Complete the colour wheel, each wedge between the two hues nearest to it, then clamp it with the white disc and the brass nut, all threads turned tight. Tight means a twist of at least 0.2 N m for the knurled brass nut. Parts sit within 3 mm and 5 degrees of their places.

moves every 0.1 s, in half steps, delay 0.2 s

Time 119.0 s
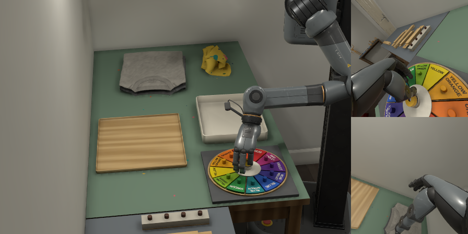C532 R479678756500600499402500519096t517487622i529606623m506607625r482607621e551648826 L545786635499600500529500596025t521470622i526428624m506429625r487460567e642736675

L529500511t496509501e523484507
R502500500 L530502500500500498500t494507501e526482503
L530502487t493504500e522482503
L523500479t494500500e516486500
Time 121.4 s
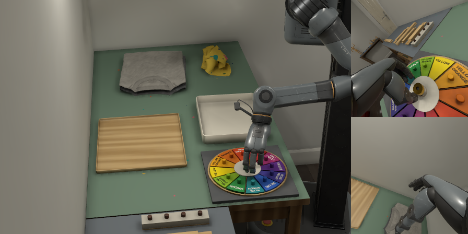C532 R479678756499600499402500519096t517487622i529606623m506607625r482607621e551648825 L553786635500600500529500596039t515485624i526428624m506429625r487460567e649732677

L471500490t504492500
R500500502 L468500502t506493500
L468500514t507496500
L477500525t507501501
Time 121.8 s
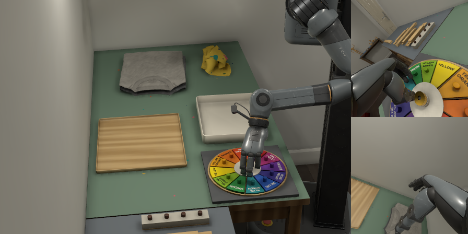C532 R479678756499600499402499519096t517487622i529606623m506607625r482607621e551648825 L550786630500600500529500596030t512476623i526428624m506429625r487460567e646733674

L486502531t505505501
L500502532t503507502
L513502530t500509502e513494510
R502498498 L524502521t498510502
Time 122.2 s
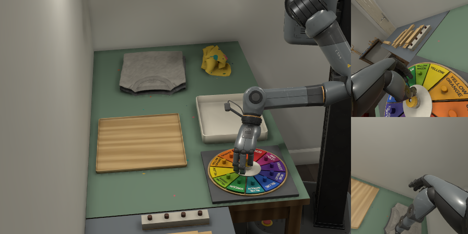C532 R479678756500600499402500519096t517487622i529606623m506607625r482607621e551648826 L545786635500600500529500596025t520470622i526428624m506429625r487460567e642736674

L531502512t496510501
L532502502t495508500
L531502490t494504500
L523500479t494499499
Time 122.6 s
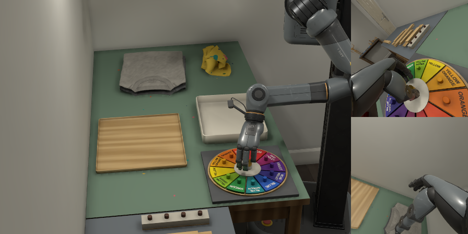C532 R479678756500600499402500520096t517487622i529606623m506607625r482607621e551648826 L549786639500600500529500596036t522481624i526428624m506429625r487460567e646734676

R500500496 L511500473t496496499
R498500500 L499500474t498495499
L487502476t500494499
L478500481t502493500
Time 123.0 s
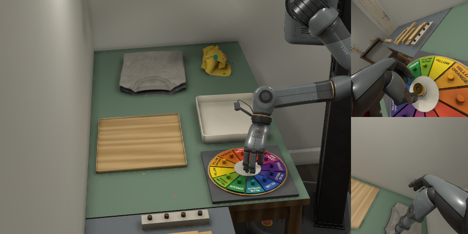C532 R479678756499600499402500519096t517487622i529606623m506607625r482607621e551648825 L554786634500600500529500596039t514484624i526428624m506429625r487460567e649732677

R500502500 L473500491t504493500
L468500502t506493500e476512485
R498502502 L468500514t507496500
L475502525t507501501
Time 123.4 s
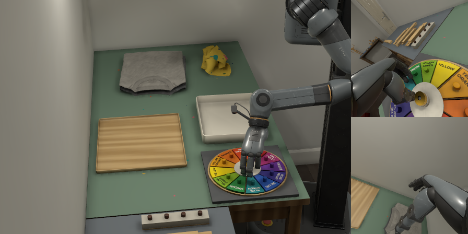C532 R479678756499600499402499519096t517487622i529606623m506607625r482607621e551648825 L550786630500600500529500596031t512476623i526428624m506429625r487460567e646733674

L486502533t505504501
L500502532t503506501
L513502530t500508501
R502498498 L524502521t498508501
